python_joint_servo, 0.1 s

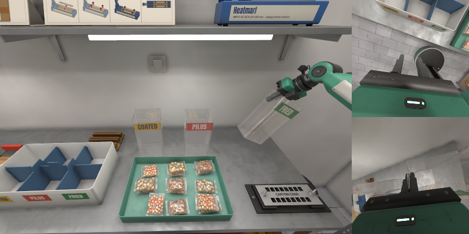R joints 79 73 -61 80 97 -70 21, 682 -557 1122, 58 28 -77, -14 -89 -43, 1. L joints 134 102 -100 133 102 -113 35, 328 470 1126, 15 0 -99, 2 -100 0, 36. Torso joints 631. Base. Head -9 34. Camera 140 -14 1440, 81 -12 -57, -15 -99 0
right.servo_j([1.372, 1.267, -1.056, 1.390, 1.695, -1.224, 0.362])
right.gripper.move(0.001)
left.servo_j([2.336, 1.776, -1.748, 2.320, 1.785, -1.964, 0.616])
left.gripper.move(0.036)
torso.move(0.631)
base.move(0.000, 0.000, 0.000)
head.move(-0.151, 0.601)

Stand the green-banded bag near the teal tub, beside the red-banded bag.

right.servo_j([1.295, 1.336, -1.063, 1.505, 1.718, -1.146, 0.395])
right.gripper.move(0.000)
left.servo_j([2.335, 1.773, -1.750, 2.318, 1.783, -1.961, 0.616])
